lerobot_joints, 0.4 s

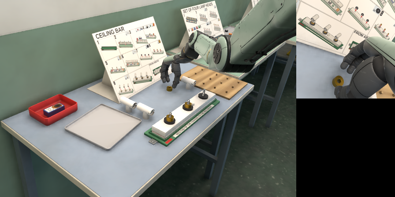R joints 50 39 44 21 -51 -36, 603 -501 44, 0 0 -100, 92 -38 0, 42, tips 20 26 149, 30 86 150, 8 87 150, -13 49 80. Torso joints 729. Base. Camera 57 527 624, 47 -73 -50, -82 -57 7
{"j1.pos": 49.6, "j2.pos": 39.3, "j3.pos": 43.6, "j4.pos": 21.0, "j5.pos": -51.0, "j6.pos": -35.8, "grip.pos": 36, "thumb_x.pos": 19.6, "thumb_y.pos": 25.8, "thumb_z.pos": 148.6, "index_x.pos": 30.5, "index_y.pos": 86.5, "index_z.pos": 149.5, "middle_x.pos": 8.1, "middle_y.pos": 86.7, "middle_z.pos": 149.9, "ring_x.pos": -13.4, "ring_y.pos": 48.7, "ring_z.pos": 80.0, "t1.pos": 728.7, "forward.pos": 0.0, "left.pos": 0.0, "turn_left.pos": 0.0}

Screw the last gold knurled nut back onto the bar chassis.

{"j1.pos": 49.7, "j2.pos": 40.1, "j3.pos": 41.2, "j4.pos": 21.5, "j5.pos": -49.6, "j6.pos": -36.6, "grip.pos": 36, "thumb_x.pos": 19.7, "thumb_y.pos": 26.9, "thumb_z.pos": 148.6, "index_x.pos": 30.5, "index_y.pos": 86.4, "index_z.pos": 149.5, "middle_x.pos": 8.1, "middle_y.pos": 85.6, "middle_z.pos": 150.0, "ring_x.pos": -13.3, "ring_y.pos": 48.7, "ring_z.pos": 80.1, "t1.pos": 728.6, "forward.pos": 0.0, "left.pos": 0.0, "turn_left.pos": 0.0}
